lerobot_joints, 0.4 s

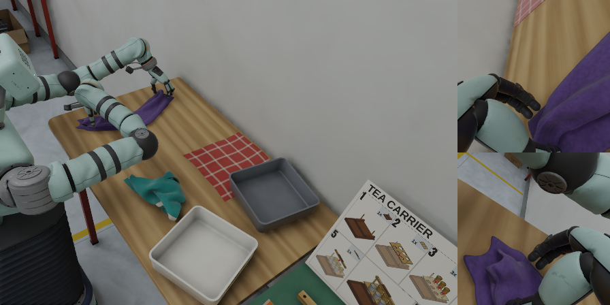R joints 107 28 -70 106 89 -75 61, 447 146 850, 0 0 -100, 41 91 0, 50, tips 13 8 105, 18 71 105, 3 71 105. L joints 88 29 -11 51 88 -102 -9, 743 145 851, 6 4 -100, -52 86 0, 45, tips 13 -10 105, 18 -68 105, 3 -68 105. Torso joints 100. Base. Camera 50 -988 1784, 51 52 -68, 77 -63 10
{"right_j1.pos": 107.2, "right_j2.pos": 28.4, "right_j3.pos": -69.8, "right_j4.pos": 106.3, "right_j5.pos": 89.4, "right_j6.pos": -75.1, "right_j7.pos": 60.6, "right_grip.pos": 62, "right_thumb_x.pos": 12.7, "right_thumb_y.pos": 7.9, "right_thumb_z.pos": 104.6, "right_index_x.pos": 17.8, "right_index_y.pos": 70.9, "right_index_z.pos": 105.2, "right_middle_x.pos": 3.1, "right_middle_y.pos": 70.6, "right_middle_z.pos": 104.9, "left_j1.pos": 87.6, "left_j2.pos": 28.5, "left_j3.pos": -11.1, "left_j4.pos": 50.7, "left_j5.pos": 88.1, "left_j6.pos": -102.3, "left_j7.pos": -9.3, "left_grip.pos": 56, "left_thumb_x.pos": 12.8, "left_thumb_y.pos": -10.0, "left_thumb_z.pos": 104.7, "left_index_x.pos": 17.8, "left_index_y.pos": -68.1, "left_index_z.pos": 105.5, "left_middle_x.pos": 3.1, "left_middle_y.pos": -67.9, "left_middle_z.pos": 105.2, "t1.pos": 100.1, "forward.pos": 0.0, "left.pos": 0.0, "turn_left.pos": 0.0}

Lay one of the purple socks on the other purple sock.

{"right_j1.pos": 113.7, "right_j2.pos": 27.5, "right_j3.pos": -72.4, "right_j4.pos": 108.1, "right_j5.pos": 88.5, "right_j6.pos": -83.0, "right_j7.pos": 84.5, "right_grip.pos": 62, "right_thumb_x.pos": 12.9, "right_thumb_y.pos": 8.3, "right_thumb_z.pos": 104.4, "right_index_x.pos": 17.7, "right_index_y.pos": 70.5, "right_index_z.pos": 104.8, "right_middle_x.pos": 3.2, "right_middle_y.pos": 70.7, "right_middle_z.pos": 104.9, "left_j1.pos": 86.6, "left_j2.pos": 34.1, "left_j3.pos": -11.3, "left_j4.pos": 60.7, "left_j5.pos": 98.2, "left_j6.pos": -111.8, "left_j7.pos": 0.3, "left_grip.pos": 56, "left_thumb_x.pos": 12.2, "left_thumb_y.pos": -9.8, "left_thumb_z.pos": 104.5, "left_index_x.pos": 17.7, "left_index_y.pos": -68.3, "left_index_z.pos": 105.5, "left_middle_x.pos": 3.1, "left_middle_y.pos": -67.9, "left_middle_z.pos": 105.2, "t1.pos": 99.6, "forward.pos": 0.2, "left.pos": 0.0, "turn_left.pos": 0.0}
